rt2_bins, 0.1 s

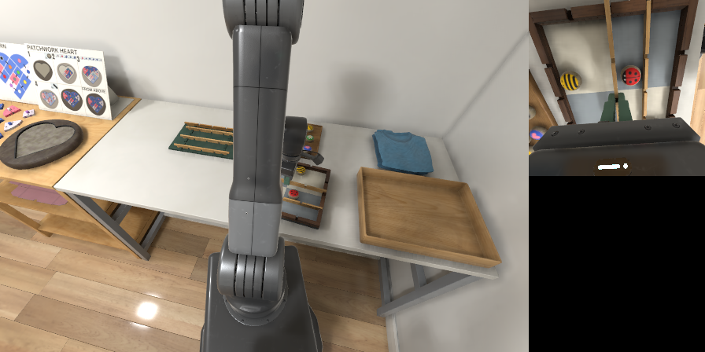R 405 -138 876, 0 1 -100, -91 41 0, 5. Base. Camera -92 -8 1512, 63 -6 -77, -10 -100 0

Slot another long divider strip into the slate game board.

0 128 128 123 128 128 128 254 128 128 128
